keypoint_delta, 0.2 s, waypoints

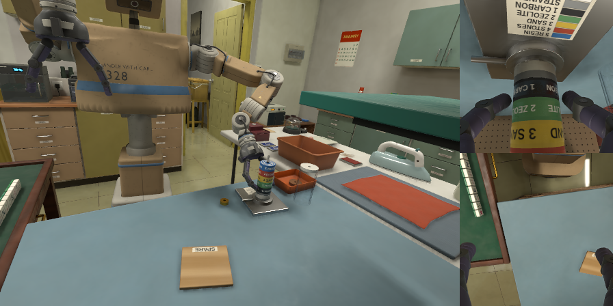R -351 72 527, 0 100 0, 95 0 33, 126, tips 0 -74 146, 0 74 147. L 143 355 674, 37 71 -60, 85 0 53, 55, tips 0 36 146, 0 -35 146. Base. Camera 425, 3 35 94, 100 -8 0

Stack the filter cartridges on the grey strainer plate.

R500500500 L491487518524500517484499486t500512500i500488500 B500500500
